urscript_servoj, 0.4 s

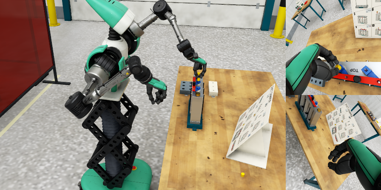R joints 148 111 -107 116 105 -97 -21, 313 -428 352, -2 -1 -100, 82 58 -2, 4, tips 15 37 124, 24 57 125, 6 56 125, -10 41 66, -21 39 60. L joints 134 16 -128 102 89 -72 110, 501 60 265, 1 0 -100, -85 -53 -1, 8, tips 15 -35 124, 24 -57 126, 7 -58 125, -10 -40 66, -21 -39 59. Torso joints 345. Base. Camera 467 -1554 1012, -16 86 -49, 98 18 0
servoj([2.5803, 1.9307, -1.8740, 2.0200, 1.8315, -1.6881, -0.3598]) # right
rq_move(244) # right
set_thumb([0.015, 0.037, 0.124]) # right
set_index([0.024, 0.057, 0.125]) # right
set_middle([0.006, 0.056, 0.125]) # right
set_ring([-0.010, 0.041, 0.066]) # right
set_little([-0.021, 0.039, 0.060]) # right
servoj([2.3416, 0.2772, -2.2260, 1.7873, 1.5605, -1.2643, 1.9259]) # left
rq_move(235) # left
set_thumb([0.015, -0.035, 0.124]) # left
set_index([0.024, -0.057, 0.126]) # left
set_middle([0.007, -0.058, 0.125]) # left
set_ring([-0.010, -0.040, 0.066]) # left
set_little([-0.021, -0.039, 0.059]) # left
set_torso([0.345])
set_base([0.000, 0.000, 0.0000])

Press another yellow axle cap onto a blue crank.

rq_move(243) # right
set_index([0.023, 0.057, 0.125]) # right
set_middle([0.007, 0.057, 0.126]) # right
servoj([2.3431, 0.2783, -2.2228, 1.7855, 1.5631, -1.2680, 1.9212]) # left
rq_move(255) # left
set_thumb([0.015, -0.041, 0.124]) # left
set_index([0.024, -0.051, 0.125]) # left
set_middle([0.007, -0.051, 0.126]) # left
set_little([-0.022, -0.039, 0.059]) # left
set_base([0.000, 0.000, 0.0004])
